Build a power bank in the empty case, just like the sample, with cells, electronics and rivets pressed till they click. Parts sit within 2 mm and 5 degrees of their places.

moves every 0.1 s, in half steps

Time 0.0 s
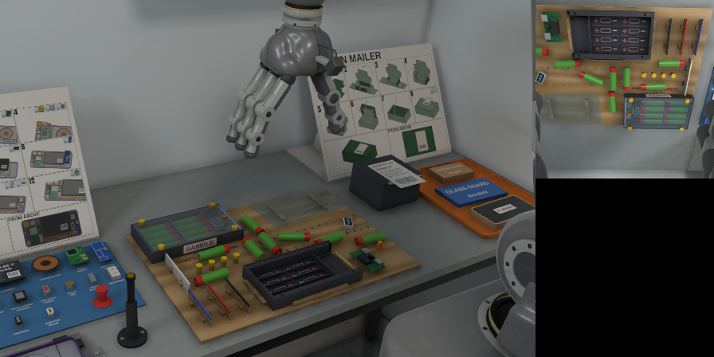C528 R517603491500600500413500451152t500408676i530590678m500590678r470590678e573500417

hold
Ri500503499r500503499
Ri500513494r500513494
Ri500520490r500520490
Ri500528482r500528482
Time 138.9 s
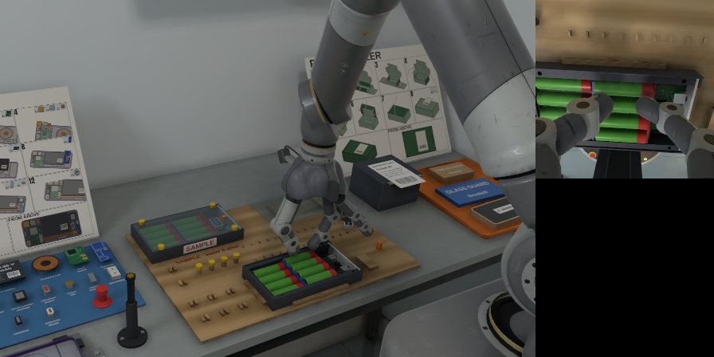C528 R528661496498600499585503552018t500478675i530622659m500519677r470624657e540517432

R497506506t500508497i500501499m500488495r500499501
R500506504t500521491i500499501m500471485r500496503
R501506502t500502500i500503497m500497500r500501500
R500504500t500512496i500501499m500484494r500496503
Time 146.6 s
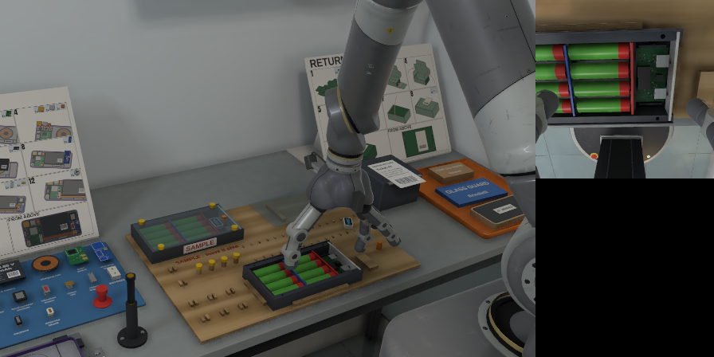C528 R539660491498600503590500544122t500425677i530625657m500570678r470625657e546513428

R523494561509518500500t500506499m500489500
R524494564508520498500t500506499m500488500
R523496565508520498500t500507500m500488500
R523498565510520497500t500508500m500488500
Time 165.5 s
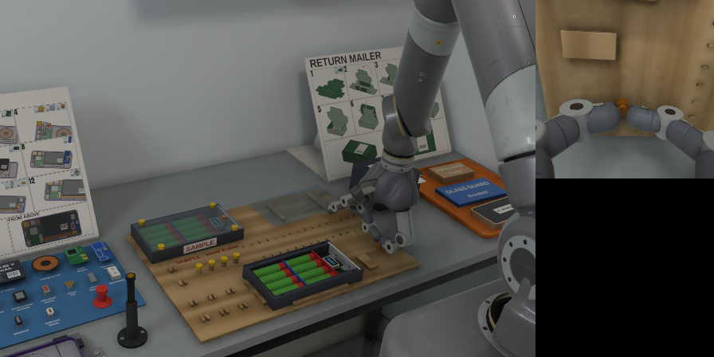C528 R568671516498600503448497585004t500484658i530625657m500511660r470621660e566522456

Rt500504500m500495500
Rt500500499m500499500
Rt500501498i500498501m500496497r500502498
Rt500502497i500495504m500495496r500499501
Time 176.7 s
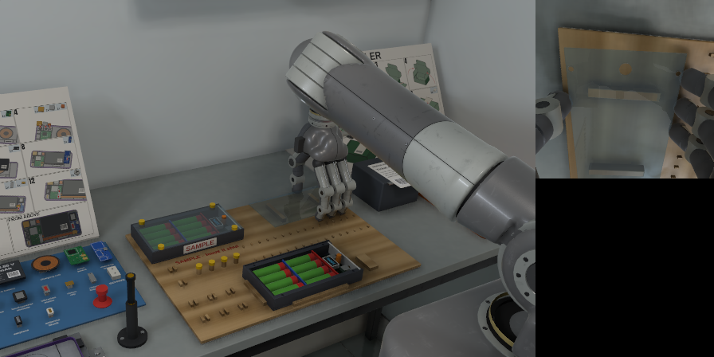C528 R538670556501600498555497417099t500437676i530559678m500559678r470559678e527570464

R500492500t500516500i500490500m500490500r500490500
R500476500
R499462482m500490500
R500458452501500497500e470456455
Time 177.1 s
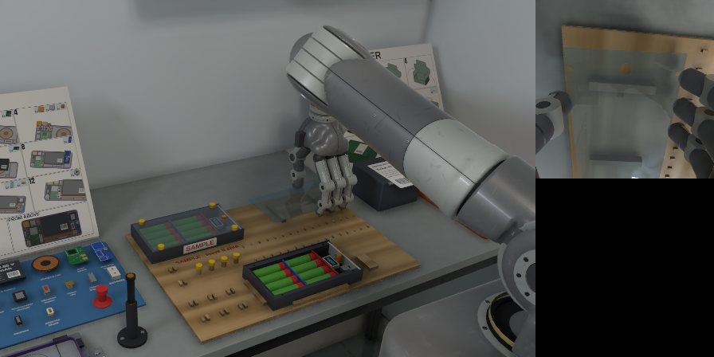C528 R538666554501600498555497417098t500437676i530558678m500558678r470558678e526566462

R500464427e457452435
R499474411501502497500e456450426
R499486404500502496500
R500490402500502496500
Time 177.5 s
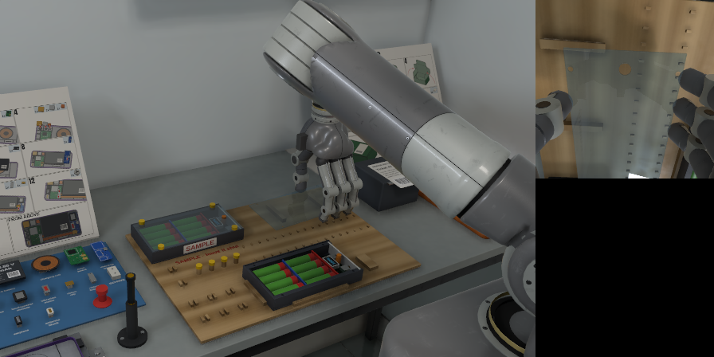C528 R538660536503600499554498416098t500437676i530558678m500558678r470558678e516555446

R500492402498502497500
R502494401498502497500
R502498401499502494500
R500500402
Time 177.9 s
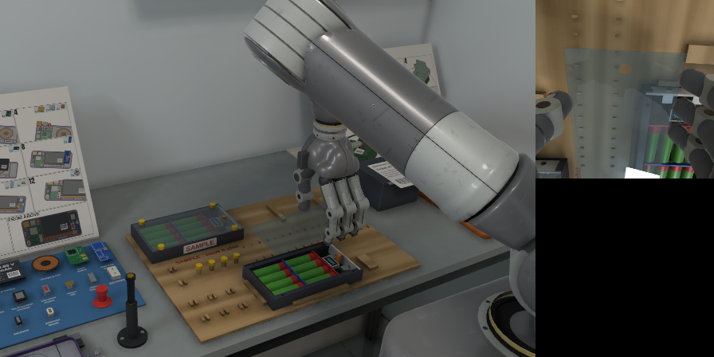C528 R538659516505600500553497415098t500437676i530558678m500558678r470558678e511546428

R498502407498502497500
R501504415498502497500
R500506434
R500508459
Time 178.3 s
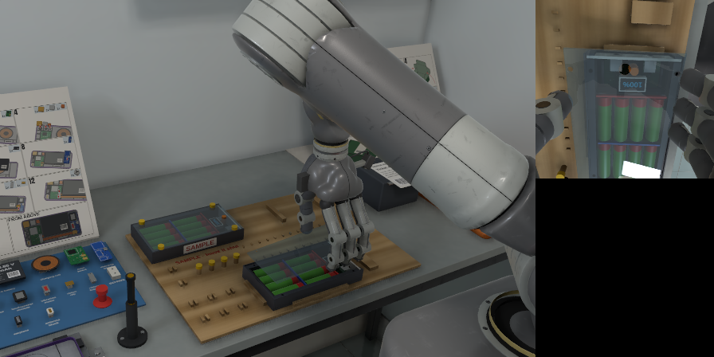C528 R538659497507600500552496415098t500437676i530558678m500558678r470558678e508541413

R501506481499500498500
R502506495
R499504498
hold
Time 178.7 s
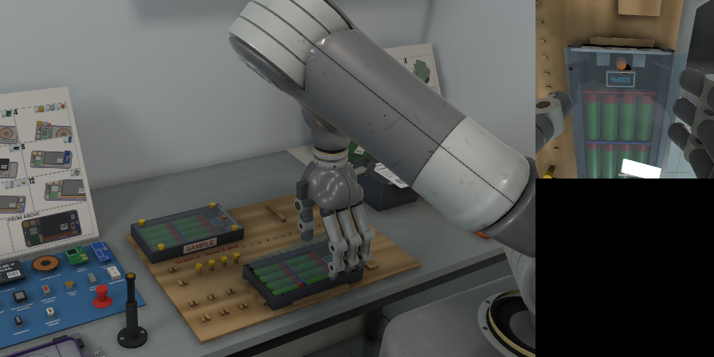C528 R538661493508600500552495415098t500437676i530558678m500558678r470558678e508541412

hold
R501506502499500503500
R501514502497500504500
R501514502
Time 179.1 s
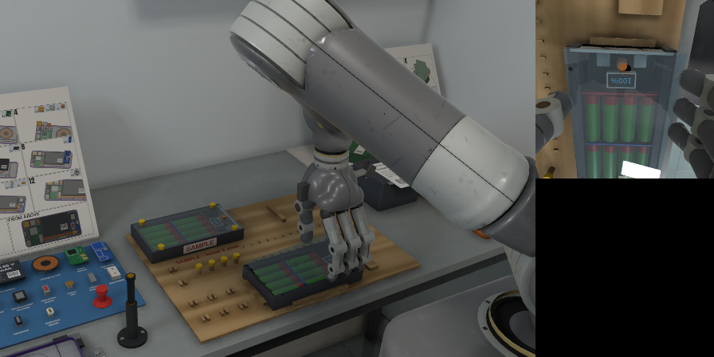C528 R538662493507600499552495415098t500437676i530558678m500558678r470558678e508542413

R498512501
R497506502501500502500
R497502502
R498502501503500501500
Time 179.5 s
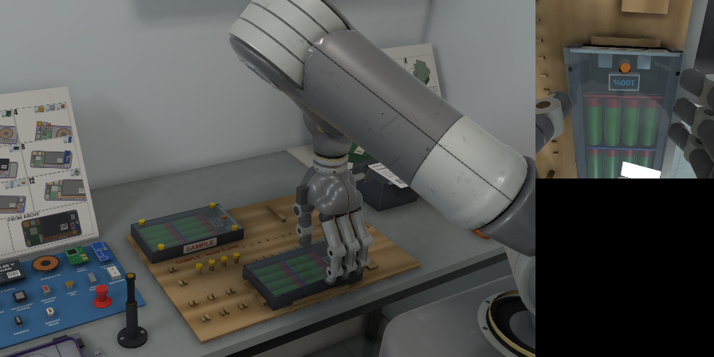C528 R538664493506600499552496415098t500437676i530558678m500558678r470558678e508543414

R499502498504500503500
R499502498
R502502499
hold
